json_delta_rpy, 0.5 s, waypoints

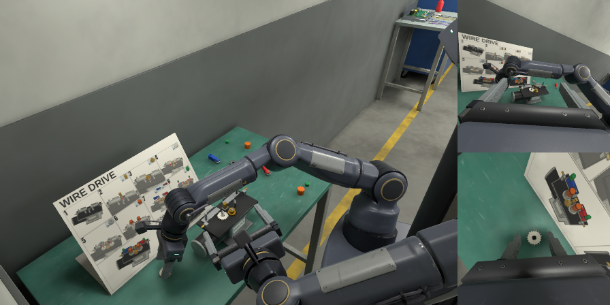R 600 217 863, 25 24 -94, 69 -73 0, 54. L 371 236 1144, 65 -73 -21, -68 -68 26, 110. Base. Camera 196 664 1664, 32 -75 -59, -93 -38 -2

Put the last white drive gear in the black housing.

{"right": {"position": {"x": -0.3, "y": 0.1, "z": -26.2}, "rotation": {"roll": -0.1, "pitch": 0.2, "yaw": 0.0}, "grip": 0.13}, "left": {"position": {"x": 0.0, "y": -0.1, "z": 0.0}, "rotation": {"roll": 0.1, "pitch": -0.1, "yaw": 0.0}}, "base": {"forward": 0.1, "left": -0.2, "turn_left": 0.0}}
